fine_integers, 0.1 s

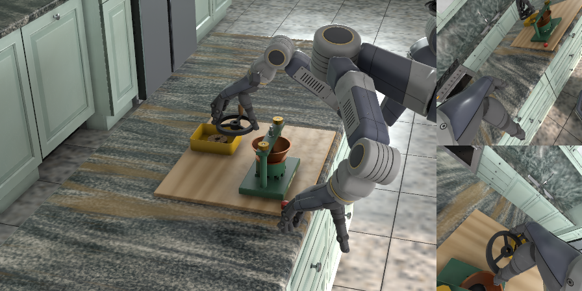R 595 -243 1049, 1 0 -100, 97 -25 1, 96, tips 14 -11 123, 22 103 125, 4 101 125, -13 97 122, -28 97 106. L 369 290 1084, 0 0 -100, -82 57 0, 96, tips 15 12 123, 21 -105 124, 4 -106 125, -13 -107 122, -28 -104 102. Base. Camera 384 1392 1865, 14 -87 -47, -99 -14 -3
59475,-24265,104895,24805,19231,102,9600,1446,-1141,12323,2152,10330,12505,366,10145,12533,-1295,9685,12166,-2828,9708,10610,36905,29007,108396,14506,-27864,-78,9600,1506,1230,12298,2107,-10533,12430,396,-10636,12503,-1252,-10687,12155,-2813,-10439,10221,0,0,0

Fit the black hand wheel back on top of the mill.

55725,-23536,107376,25175,18828,29,8392,1495,2408,12711,2022,8439,12920,400,8903,12546,-1265,9362,12214,-2824,9723,10648,36869,29011,108405,14512,-27876,-65,9600,1509,1205,12307,2108,-10568,12423,399,-10640,12499,-1252,-10687,12155,-2813,-10438,10221,-6,5,2
